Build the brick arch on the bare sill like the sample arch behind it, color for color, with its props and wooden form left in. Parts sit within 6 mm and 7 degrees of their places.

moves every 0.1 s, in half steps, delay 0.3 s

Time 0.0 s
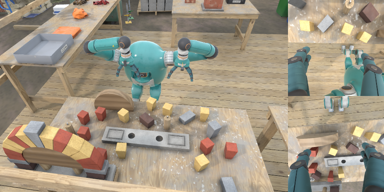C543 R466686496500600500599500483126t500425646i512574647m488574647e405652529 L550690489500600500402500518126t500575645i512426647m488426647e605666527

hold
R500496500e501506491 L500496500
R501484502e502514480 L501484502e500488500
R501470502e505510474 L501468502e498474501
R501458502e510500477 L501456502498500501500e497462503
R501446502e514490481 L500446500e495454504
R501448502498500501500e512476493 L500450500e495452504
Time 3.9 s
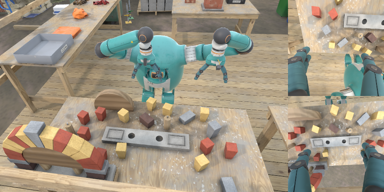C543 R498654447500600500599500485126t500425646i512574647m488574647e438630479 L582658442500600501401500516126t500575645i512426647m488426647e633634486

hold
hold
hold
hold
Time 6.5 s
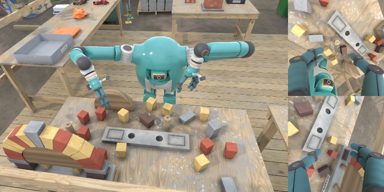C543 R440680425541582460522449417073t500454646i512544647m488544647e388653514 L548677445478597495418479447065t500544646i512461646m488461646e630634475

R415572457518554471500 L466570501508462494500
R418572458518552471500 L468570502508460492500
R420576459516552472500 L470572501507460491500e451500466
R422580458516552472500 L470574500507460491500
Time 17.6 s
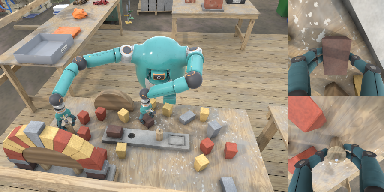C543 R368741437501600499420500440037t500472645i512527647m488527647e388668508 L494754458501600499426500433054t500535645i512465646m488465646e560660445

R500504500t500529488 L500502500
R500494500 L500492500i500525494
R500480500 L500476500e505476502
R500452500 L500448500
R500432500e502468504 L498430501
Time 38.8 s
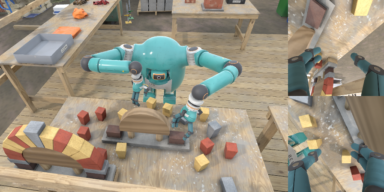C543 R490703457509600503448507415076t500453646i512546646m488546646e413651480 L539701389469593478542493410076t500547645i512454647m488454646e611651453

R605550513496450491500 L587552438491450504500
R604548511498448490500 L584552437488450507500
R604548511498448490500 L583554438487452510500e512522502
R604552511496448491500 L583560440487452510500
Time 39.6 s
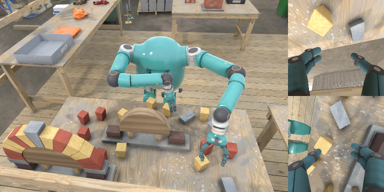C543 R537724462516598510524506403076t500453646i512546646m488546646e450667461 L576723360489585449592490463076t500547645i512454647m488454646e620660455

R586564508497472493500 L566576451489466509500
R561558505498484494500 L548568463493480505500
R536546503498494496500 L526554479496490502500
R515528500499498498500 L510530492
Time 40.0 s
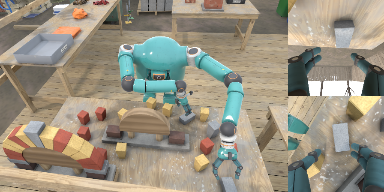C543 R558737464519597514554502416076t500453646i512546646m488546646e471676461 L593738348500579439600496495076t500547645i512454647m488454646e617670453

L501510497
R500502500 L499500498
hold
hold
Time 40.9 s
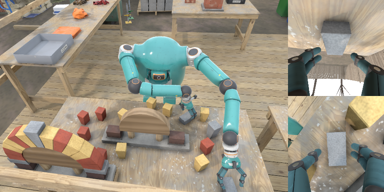C543 R565745465520597515558500419076t500453646i512546646m488546646e480683463 L598748343503578437600498503076t500547645i512454647m488454646e612679450

R498528501t500507499i500495500m500494500 L500526500t500494499i500504499m500504499
R498518501t500518496i500486498m500486498 L498518501t500483496i500512498m500512498
Rt500529490i500476494m500477494 L500512500t500471491i500520495m500520495
R500508500t500529490i500475494m500476494 L499512503t500470490i500522495m500522495
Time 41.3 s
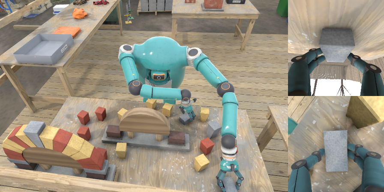C543 R565753464520597515558500419054t500464646i512536646m488536646e480687464 L598755343503578437600498502054t500536645i512465647m488465647e609684450

Rt500531489i500473493m500473493 L499510503t500468489i500525494m500525494
R499504498 L498508501
R499494498 L498498501
R499480498 L499482503
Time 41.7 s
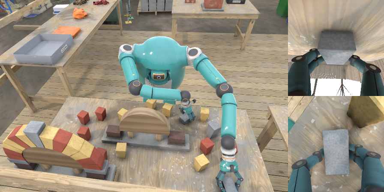C543 R565755464520597515558500419051t500467645i512535646m488534646e480688464 L598756343503577436600498502051t500534645i512466646m488466646e608686450

R500450500 L498454501
R501428502 L499428498
R501446502 L498440501
R500472500 L500472504
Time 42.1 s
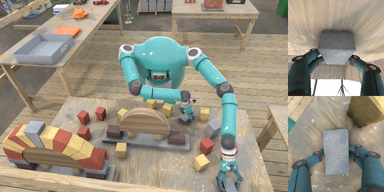C543 R565754464520597515558501419050t500467645i512534646m488534646e480687464 L598756343503578437600498502051t500534645i512466646m488466646e609685450

hold
L500494500
hold
hold
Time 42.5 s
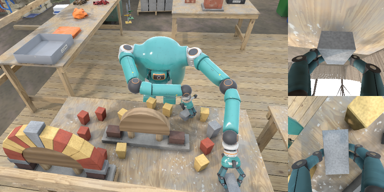C543 R565743464520597515558500419050t500467645i512534646m488534646e480682463 L597746343503578437600498502051t500534645i512466646m488466646e612679450

hold
hold
R497484503 L499488503
R490466506 L497478508500502500500
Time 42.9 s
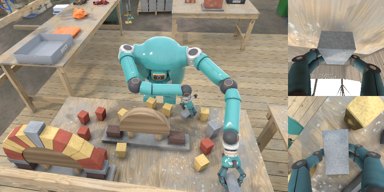C543 R565743464520597515558500419050t500467645i512534646m488534646e480682463 L598745343503578437600498502051t500534645i512466646m488466646e612678450

R466446516498500501500e466464490 L493464520500508500500e527466513
R439436525499498503500e443458487 L488456535501516497500
R413438531499496503500e421462487 L480450547502528495500
R398450531499498503500e404470492 L476458557506540493500
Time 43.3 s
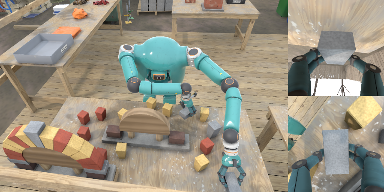C543 R563739465520597515558500419050t500467645i512534646m488534646e479680462 L597743344502578437600498500051t500534645i512466646m488466646e613677451

R387458525499504503500e396472500 L472462559506544493500
R383464520500510504500e391474508 L472466559504546494500
R381470515500514504500e386478517 L471472560504548494500
R379472506500516504500e381478527 L471472560504546494500
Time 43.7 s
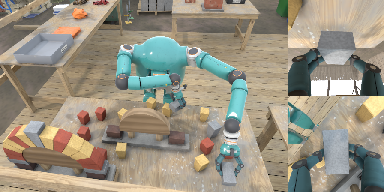C543 R544727471518598513559499420050t500467645i512534646m488534646e462672460 L593734355491579440597495478051t500534645i512466646m488466646e623668457

R379476500499518503500e380484539 L469476560504546494500
R380478493499520503500e378484550 L468476559504546494500
R380480487501520502500e383484563 L466478559502546495500
R379482480500520500500e384486576 L464480560503546497500
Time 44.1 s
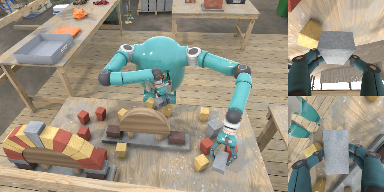C543 R518721474517598509550500414050t500467645i512534646m488534646e437667464 L586728368475582448584491446051t500534645i512466647m488466646e632664464

R380484476498522501500e394484585 L463484558504546498500
R380486471498522501500e407486590 L460488560504546498500
R383484462500522500500e421486591 L459484558504544500500
R385490457502524499500e436486587 L457492559505544502500
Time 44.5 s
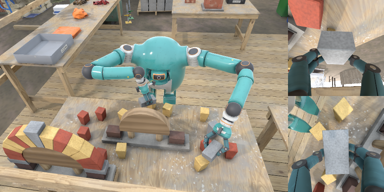C543 R492718471518598506537499407050t500467645i512534646m488534646e412664478 L579725381462584461560490421051t500534645i512466647m488466646e636662469

R387492451499524498500e449486581 L456494557504542505500
R389496446499524498500e460492571 L456494555504542505500
R393500440499526498500e477494549 L453500554505542507500
R396502432499526498500 L450502551506540508500
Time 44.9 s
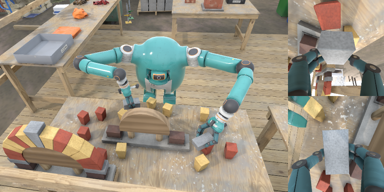C543 R467715463520598503520499402050t500467645i512534646m488534646e394661498 L570723394451584478531493405051t500534645i512466647m488466646e638662470

R404510425501526497500 L445514551506538510500
R417520419501526497500 L443514545505536513500
R449540417501522497500 L442526539505528511500
R482556425501516497500 L444532527503516507500
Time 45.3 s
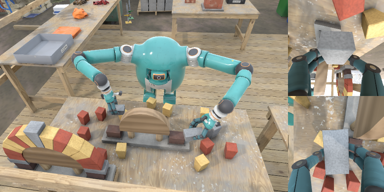C543 R444716449522597499501499400050t500467645i512534646m488534646e388660510 L559723406443582497501498400051t500534645i512466647m488466646e637664468

R513554452499510498500 L457530516502508504500
R530542479 L473520509501502502500
R526520496 L489510505
R513504499 L497502503
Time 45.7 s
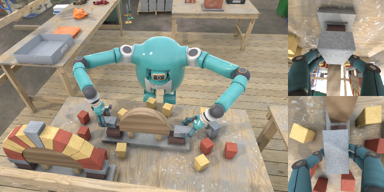C543 R435726432525597497486501401050t500467645i512534646m488534646e390666503 L546730414438578510484500401051t500534645i512466647m488466646e633670464

R504498500 L500498500
hold
hold
hold
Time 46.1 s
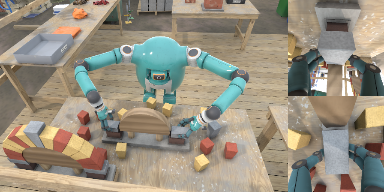C543 R439730431525597496485500401050t500467645i512534646m488534646e392670500 L544732415437577511484500401051t500534645i512466647m488466646e631672462

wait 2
R506504500t500516497i500486498m500486498 L496506502t500484496i500513497m500513497
R513508499499498503500t500499500i500499500m500499500 L490510502t500499500i500501500m500501500
R513506499t500498500i500501500m500501500 L493508503t500501500i500499500m500499500
Rt500498500i500503500m500503500 L498500501498498501500t500503500i500497500m500498500
R503498501t500498500i500504500m500504500 L501498502t500503500i500497500m500497500
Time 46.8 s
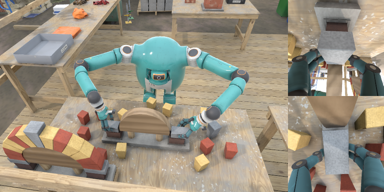C543 R440731431525597496485500401051t500467645i512535646m488535646e392670499 L543733414437577510484500401051t500534645i512466647m488466646e631672462

R501492502t500492500i500508500m500508500 L504494500t500508500i500492500m500492500
R496472502t500489500i500509500m500509500e499482503 L510480498t500510500i500491500m500491500
R489452500498498501500e497474508 L516466498501500497500i500493500
R472440501490488508500t500495500e493468516 L530454494503498492500
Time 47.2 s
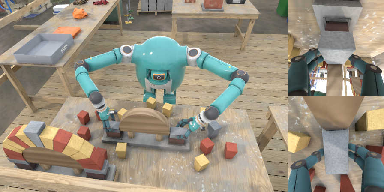C543 R441731430524597496486499401057t500463645i512537646m488537647e393671499 L542733415437577509485499401057t500537645i512463647m488463646e631672462

R458438502482476518500 L542448491506494482500t500502501
R451456503474466526500 L545460488508488473500
R451474501471458529500 L543478484512484465500
R448486500472454533500 L544488482512482461500
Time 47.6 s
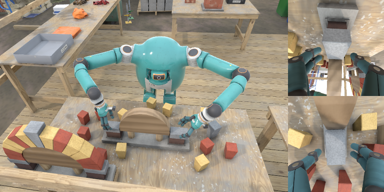C543 R439723430522597494490496401075t500453645i512546646m488545647e392666500 L546727414439579510485501401074t500546645i512455647m488455647e632669463

R445490499472454533500 L544492482509482459500
R442496500475452534500 L545498484507480460500
R437502500478450535500 L547502483507480460500
R435510499480450534500 L548508480507478460500
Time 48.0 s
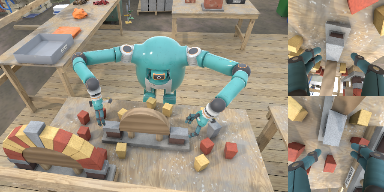C543 R427716431505597478522477405076t500453645i512546646m488546647e388661509 L557721411459590510497510401076t500547646i512454647m488455646e629662462

R433516500480448534500 L547512478506476461500e468484481
R433524500480446536500 L547520478502476462500
R433530500483446537500 L546526481499476461500
R437540500486448538500 L543534482500476463500
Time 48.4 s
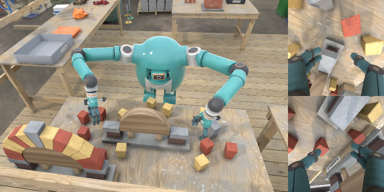C543 R414716430492591460561473425076t500453645i512546646m488546647e385659519 L567722406485598511516513402076t500547646i512454647m488455646e623658458

R446548501486452538500 L534540484499478466500
R460552502491464530500 L523542488498484475500
R474550500494478518500 L513536495498492486500
R487532501497490508500 L506522498
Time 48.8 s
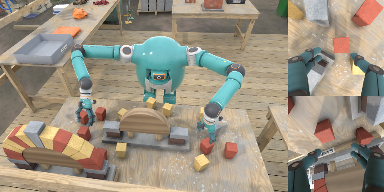C543 R399723430487582445590487459076t500453645i512546646m488546647e383658530 L578727402511599511537507407076t500547646i512454647m488455646e617657454

R496512502 L502510499
hold
hold
hold
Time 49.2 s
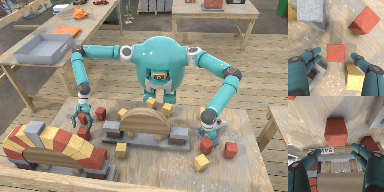C543 R393732429486577438597499477076t500453645i512546646m488546647e382659532 L582735400523597512544501410076t500547646i512454647m488455646e613660452

R502526499t500509500i500491500m500492500 L500524500500498500500t500492500i500508500m500509500
R504550498500502500500t500512500i500488500m500488500 L500548500t500488500i500512500m500512500
R504564498t500512500i500488500m500488500 L500562500500498500500i500512500m500512500
R502560499m500493500e499524481 L500556500t500489500i500511500m500511500
